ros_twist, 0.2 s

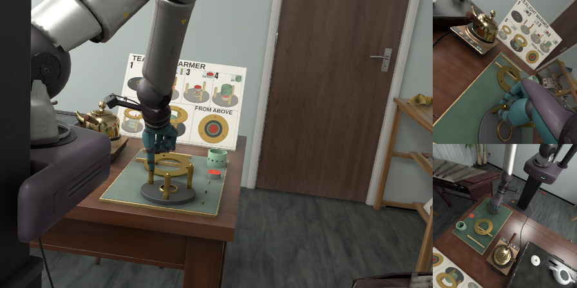R 545 -53 858, 2 0 -100, 99 11 2, 2, tips 13 33 125, 19 56 126, 7 45 69, -9 42 62, -22 40 56. Camera -585 -377 1271, 95 14 -28, 18 -98 11

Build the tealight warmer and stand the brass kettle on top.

twist: {linear: {x: 0.000, y: 0.000, z: 0.000}, angular: {x: 0.00, y: 0.00, z: 0.00}}
gripper: {position: 0.000}
thumb: {thumb_x: -0.006, thumb_y: -0.035, thumb_z: 0.011}
index: {index_x: -0.008, index_y: 0.035, index_z: 0.011}
middle: {middle_x: 0.000, middle_y: 0.000, middle_z: 0.000}
ring: {ring_x: 0.000, ring_y: 0.000, ring_z: 0.000}
little: {little_x: 0.000, little_y: 0.000, little_z: 0.000}
